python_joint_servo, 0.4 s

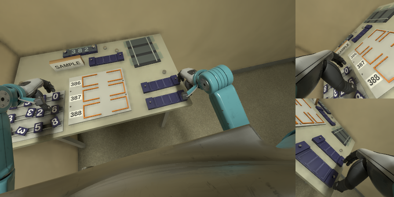R joints -2 16 -4 130 5 -84 10, 398 -260 89, 0 -7 -100, 100 1 0, 69, tips 15 5 124, 21 89 125, 4 89 125. L joints 12 23 -2 122 19 -89 13, 456 289 134, 0 0 -100, -100 0 0, 70, tips 15 -4 124, 21 -89 125, 4 -89 125. Torso joints 344. Base. Camera 118 -16 601, 46 -12 -88, -25 -97 0
right.servo_j([-0.040, 0.275, -0.070, 2.266, 0.095, -1.462, 0.182])
right.gripper.move(0.069)
right.move_thumb(0.015, 0.005, 0.124)
right.move_index(0.021, 0.089, 0.125)
right.move_middle(0.004, 0.089, 0.125)
left.servo_j([0.210, 0.410, -0.028, 2.131, 0.335, -1.551, 0.235])
left.gripper.move(0.070)
left.move_thumb(0.015, -0.004, 0.124)
left.move_index(0.021, -0.089, 0.125)
left.move_middle(0.004, -0.089, 0.125)
torso.move(0.344)
base.move(0.000, 0.000, 0.000)

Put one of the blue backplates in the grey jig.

right.servo_j([-0.031, 0.285, -0.062, 2.327, 0.102, -1.499, 0.190])
left.servo_j([0.226, 0.434, -0.020, 2.190, 0.355, -1.588, 0.262])
left.move_middle(0.004, -0.090, 0.125)
torso.move(0.301)
